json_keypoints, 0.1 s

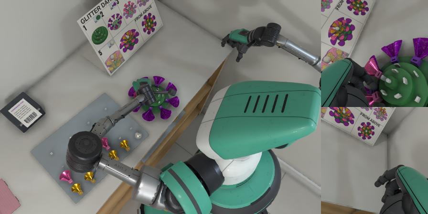R 388 -331 1032, -1 -1 -100, 100 -1 -1, 52, tips 15 1 125, 15 92 126, 6 43 74, -10 40 66, -22 39 59. L 496 19 849, 1 2 -100, -87 49 0, 15, tips 15 -26 124, 15 -68 125, 6 -43 73, -10 -40 65, -21 -39 58. Camera 27 384 1938, 31 -32 -89, -59 -80 8
{"right": {"points": [389.0, -330.4, 1151.9, 352.0, -331.0, 1032.3, 423.6, -331.5, 1031.6], "thumb": [14.6, 1.2, 124.8], "index": [15.0, 92.2, 125.9], "middle": [6.2, 43.5, 74.5], "ring": [-9.8, 40.2, 65.9], "little": [-21.5, 39.3, 59.5]}, "left": {"points": [494.7, 16.1, 968.6, 481.3, 27.5, 848.7, 511.7, 10.6, 848.7], "thumb": [14.9, -25.9, 123.9], "index": [14.7, -68.4, 125.0], "middle": [6.5, -42.9, 72.9], "ring": [-9.9, -40.2, 65.3], "little": [-21.4, -39.0, 58.5]}}

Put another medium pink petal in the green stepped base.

{"right": {"points": [388.8, -330.5, 1152.1, 351.8, -331.2, 1032.4, 423.5, -331.7, 1031.7], "thumb": [15.3, 1.0, 124.1], "index": [14.9, 92.3, 125.9], "middle": [6.3, 43.5, 74.6], "ring": [-9.9, 40.3, 66.4], "little": [-21.2, 39.1, 59.9]}, "left": {"points": [495.8, 16.5, 988.3, 488.9, 24.3, 868.3, 506.3, 14.6, 868.3], "thumb": [15.9, -38.8, 121.9], "index": [16.7, -56.4, 123.0], "middle": [6.5, -42.9, 69.9], "ring": [-9.9, -40.2, 62.3], "little": [-20.4, -39.0, 55.5]}}
